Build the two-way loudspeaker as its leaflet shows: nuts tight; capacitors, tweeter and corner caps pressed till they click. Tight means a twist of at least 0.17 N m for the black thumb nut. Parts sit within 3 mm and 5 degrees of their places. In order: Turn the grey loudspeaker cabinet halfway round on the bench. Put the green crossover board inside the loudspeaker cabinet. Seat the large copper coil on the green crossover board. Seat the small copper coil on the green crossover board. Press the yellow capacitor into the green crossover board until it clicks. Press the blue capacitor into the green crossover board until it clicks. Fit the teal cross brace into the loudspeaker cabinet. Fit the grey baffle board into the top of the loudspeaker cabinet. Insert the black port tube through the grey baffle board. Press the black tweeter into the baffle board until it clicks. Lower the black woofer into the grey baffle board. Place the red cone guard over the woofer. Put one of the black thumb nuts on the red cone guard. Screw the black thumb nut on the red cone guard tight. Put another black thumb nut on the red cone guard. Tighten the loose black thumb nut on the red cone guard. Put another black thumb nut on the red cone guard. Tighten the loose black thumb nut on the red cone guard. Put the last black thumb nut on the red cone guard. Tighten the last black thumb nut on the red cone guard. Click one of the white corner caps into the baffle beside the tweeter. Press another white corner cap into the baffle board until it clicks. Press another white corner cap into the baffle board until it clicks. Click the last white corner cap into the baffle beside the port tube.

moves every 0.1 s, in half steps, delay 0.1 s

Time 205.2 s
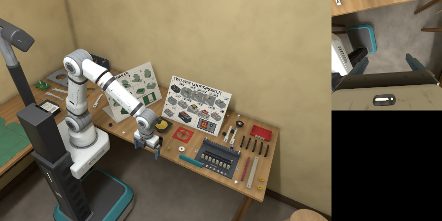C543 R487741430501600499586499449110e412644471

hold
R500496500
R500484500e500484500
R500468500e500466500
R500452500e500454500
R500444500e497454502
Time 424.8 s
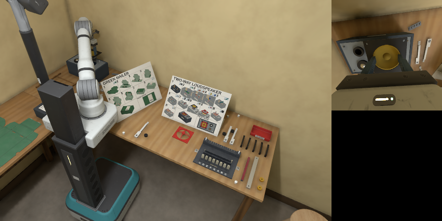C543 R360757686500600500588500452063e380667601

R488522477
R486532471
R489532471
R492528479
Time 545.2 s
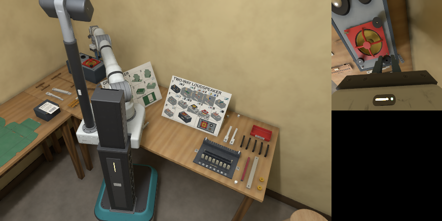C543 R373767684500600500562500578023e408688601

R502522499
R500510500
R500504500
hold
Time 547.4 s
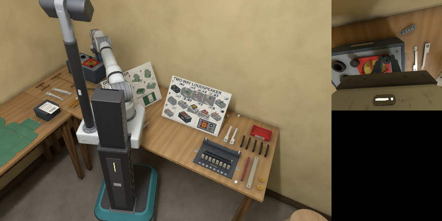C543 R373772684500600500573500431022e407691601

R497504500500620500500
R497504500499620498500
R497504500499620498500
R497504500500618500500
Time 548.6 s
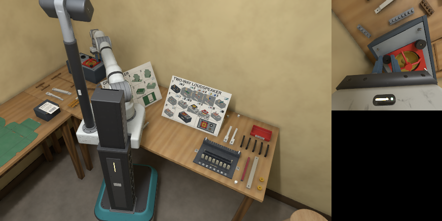C543 R373772684500600500424500435022e407691601

hold
hold
R500498500500494500500
R500496500500460500500
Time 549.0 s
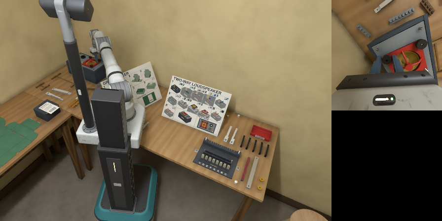C543 R373773684500600500424500435031e407692601

R500498500500422500500
R500498500501402502500
R499498498501398502500
R502498499500398500500
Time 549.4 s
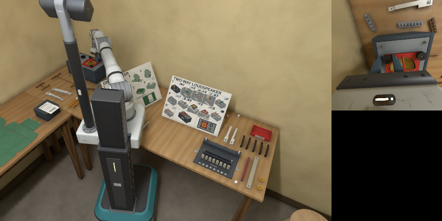C543 R373772685500600500468500405031e407691601

R500500500500396500500
R500500500498398501500
R502498499498404501500
R504498495500438500500
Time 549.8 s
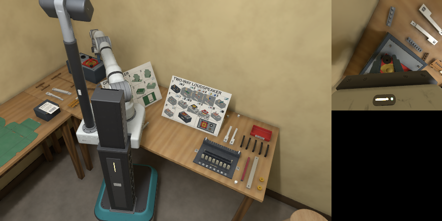C543 R373772684500600500539500408031e407691601

R507498492
R513498498500496500500
R520500507
R528500507
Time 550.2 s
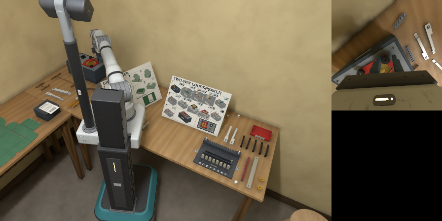C543 R374772684500600500556500417032e408689601

R529500499
R528500487
R522498476
R513498471
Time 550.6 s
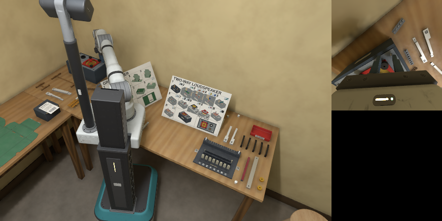C543 R380772684500600500556500417032e411684601

R504498472
R494500472
R484500475
R475500479
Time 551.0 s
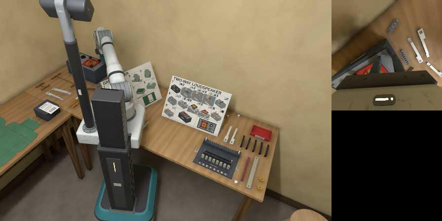C543 R381772679500600500556500417031e411678598

R473500483
R472500486
R471500491
R471498501
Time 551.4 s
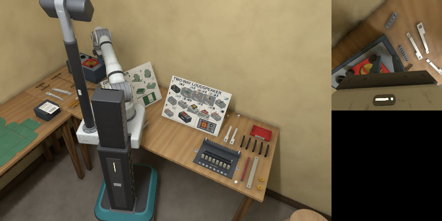C543 R376772675501600500556499417031e408677597

R472498513
R478498524
R486502525
R496500528
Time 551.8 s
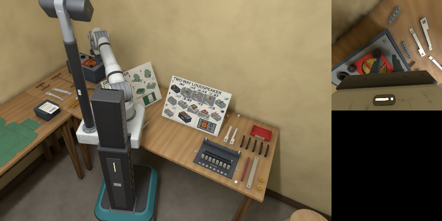C543 R371772677500600499556499417031e406683598

R505500531
R518500529
R527500520
R529500516
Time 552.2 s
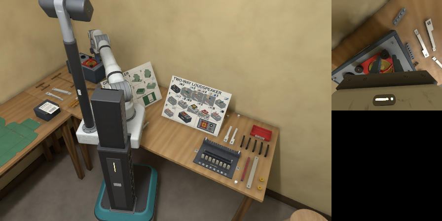C543 R372772682500600500556500417032e407688600

R528500514
R530500508
R529500499
R526500488
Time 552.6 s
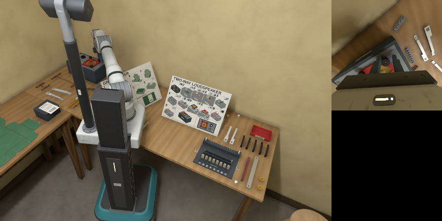C543 R377772685500600500556500417032e410688601

R522500476
R514498472
R506498471
R494498472
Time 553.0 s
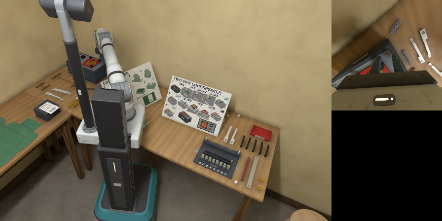C543 R381772682500600500556500417032e411680599

R483498473
R475498479
R473498483
R473498487
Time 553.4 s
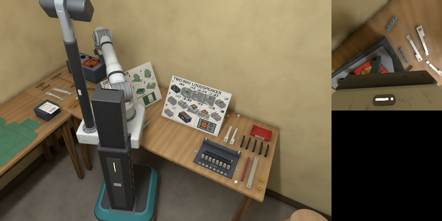C543 R378772677501600500556499417031e410677597

R470498490
R471498501
R472498513
R478500524
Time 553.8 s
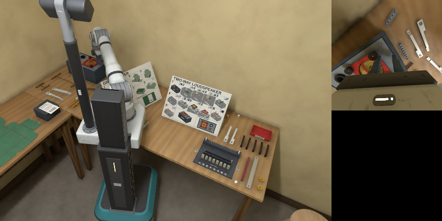C543 R373772675501600499556499417031e407679597

R485500526
R496500528
R504500529
R517500527
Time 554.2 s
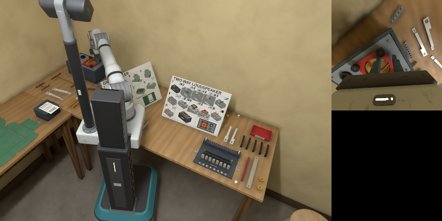C543 R370772680500600499556499417032e406686599

R525500521
R517502513
R503504510
hold
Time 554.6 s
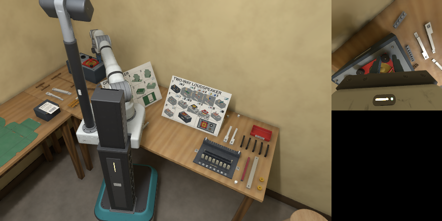C543 R373772684500600500556500417031e407690601

hold
hold
hold
hold
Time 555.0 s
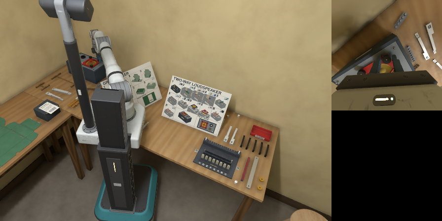C543 R373773684500600500556500417031e407691601

R501498502
R503498500
hold
hold
hold
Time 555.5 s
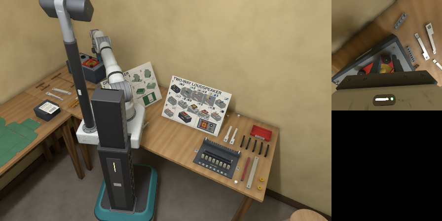C543 R373773684500600500556500417031e407691601

R500500500500456500500
R500500500500412500500
R500500500500392500500
R500498500500390500500
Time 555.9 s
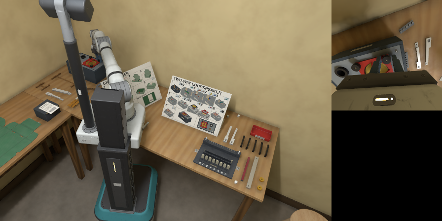C543 R373773684501600500588500453031e407691601

R500498500498390501500
R500498500498390501500
R500500500498390501500
R500500500501388502500
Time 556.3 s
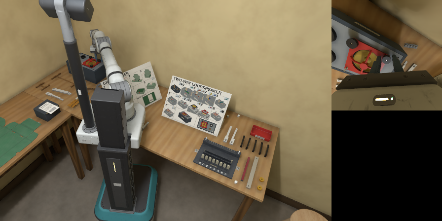C543 R373773685500600500596500529031e407691601

R500500497501388502500
R502498499500390500500
R500500500500390500500
R500502500498390501500
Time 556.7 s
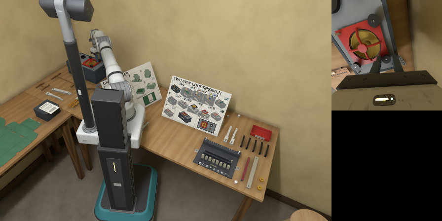C543 R373773685500600500547500588031e407691601

R499500498498390501500
R500498500500390500500
R500498500500390500500
R500498500500390500500
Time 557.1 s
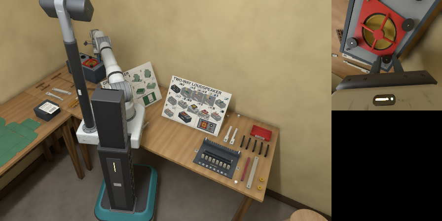C543 R373773684500600500471500596031e407691601

R500500500501388502500
R500500500501388502500
R500498500498390501500
R500500500498390501500
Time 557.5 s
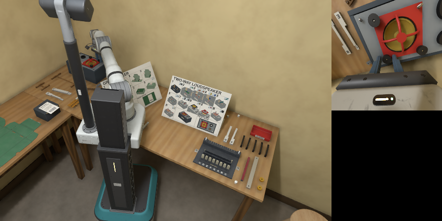C543 R373772685500600500412500547031e407691601

R500500500500390500500
R500498497501396502500
R499498498500434500500
R500500500500474500500
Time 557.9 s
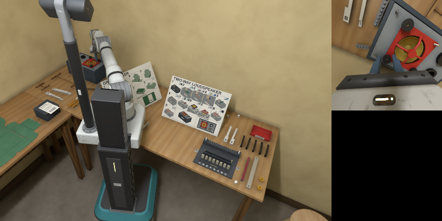C543 R373772684500600500402500482031e407691601

hold
hold
R502498499500500500493
hold
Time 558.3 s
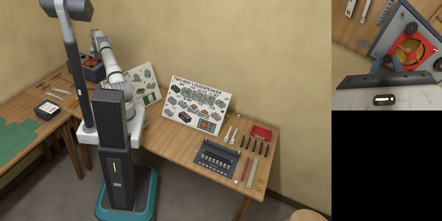C543 R373773684500600500402500480031e407691601

hold
hold
R502500499500500500493
hold
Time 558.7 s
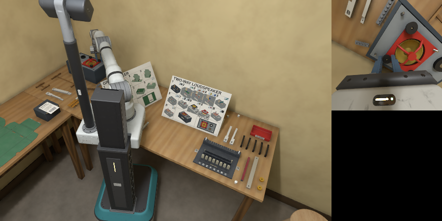C543 R373773684500600500402500480024e407691601

R502500499500508500500
R502500499500544500500
R502500499500582500500
R502500499500604500500
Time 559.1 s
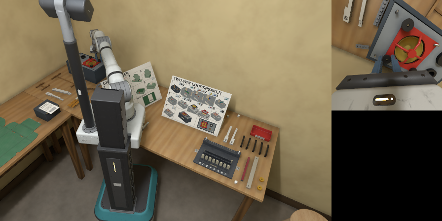C543 R373773684500600500400500509024e407691601

R502500499500608500500
R502500499500608497500
R500500500500608497500
R500500500499608498500
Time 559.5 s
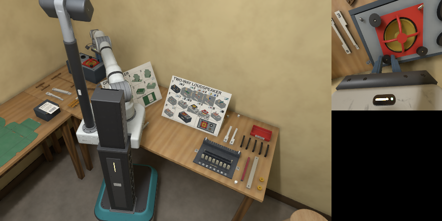C543 R373773684500600500434500575024e407691601

R500500500500608500500
R500500500500608500500
R500500500500610500500
R500500500499610498500
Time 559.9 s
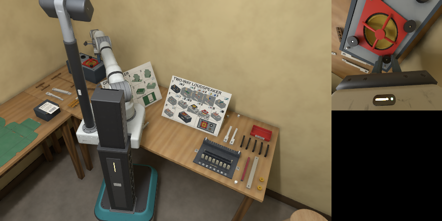C543 R373773684500600500506500600024e408691601

R500500500500608497500
R500500500500608497500
R500500500502608499500
R501500502502608499500
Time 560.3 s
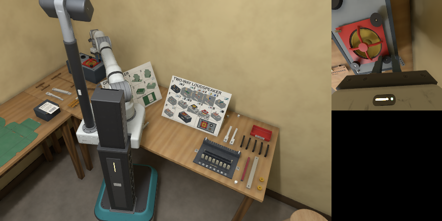C543 R373773684500600500574500568024e407691601

R501500502502608499500
R501500502502608499500
R501500502502608499500
R501500502500610497500
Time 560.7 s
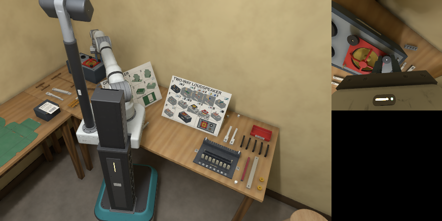C543 R373773684500600500600500498024e407691601

R501500502500610497500
R501500502500610497500
R501500502502610499500
R502500499500610500500
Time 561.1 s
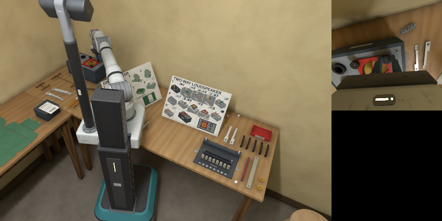C543 R373773685500600500571500429025e407691601

R499500498500610500504
R500500500500610500500
R500500500502602499504
R500500500499568498504
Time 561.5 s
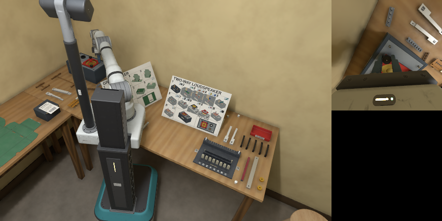C543 R373773684500600500503500400025e408691601

R498500501500530500500
hold
hold
hold
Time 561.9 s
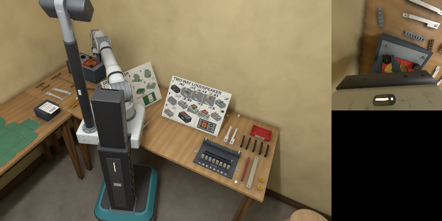C543 R373773684500600500490500400024e407691601

R500500500500532500500
R500500500502564499500
R500500500502580499500
R500500500500582500504
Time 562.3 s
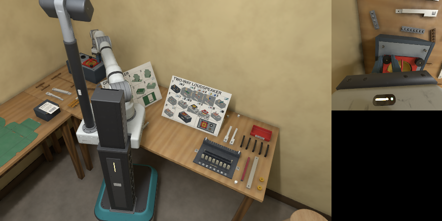C543 R373773684500600500456501410024e407690601

R500500500500584500500
R501500502500578500504
R501500502500552500500
hold
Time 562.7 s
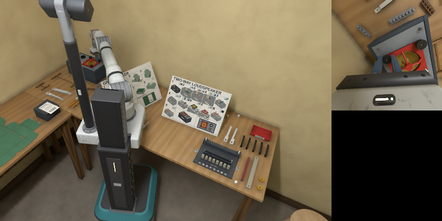C543 R373773684500600500419500442024e408691601

hold
R501500502500500497504
hold
hold
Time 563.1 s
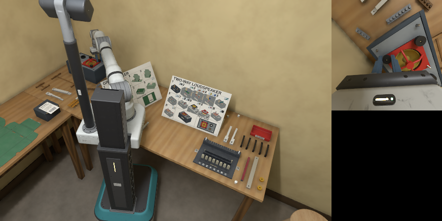C543 R373773684500600500417500444024e407691601

hold
hold
R501500502500498500514
hold
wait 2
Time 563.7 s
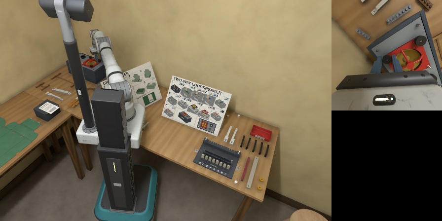C543 R373773685500600500417500443037e407692601

R499494498
R499486498
R500472497
R502456496
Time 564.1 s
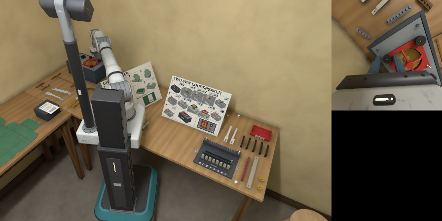C543 R373771684500600500418500443038e407690601

R512440486
R529430469
R545428450500498500500
R556436434
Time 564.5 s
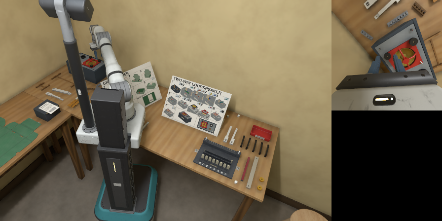C543 R377759680500600500418500443038e411672596

R563446427500498500500
R568454423500498500500
R569458422500496500500
R568460420
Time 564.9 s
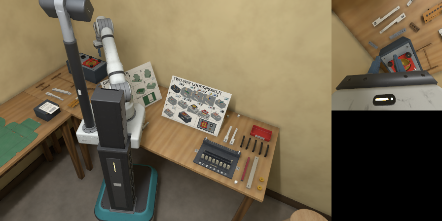C543 R390748665500600501419500442038e419649584

R568462420497496500500
R569464422497494500500
R571468421499494498500
R571468421499494498500
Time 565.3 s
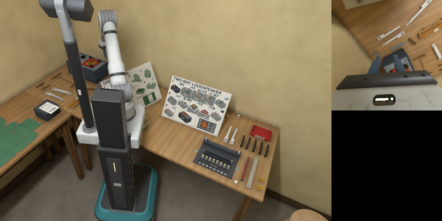C543 R404741649500600500421500439038e428634570

R571468421499494498500
R570468424498492501500
R566470427498492501500
R557474436500494500500
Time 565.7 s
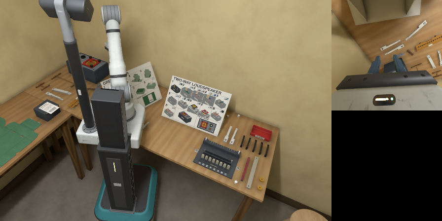C543 R419734633500600500424500435038e436624555

R543480454499496498500
R529488469
R515494484499498498500
hold
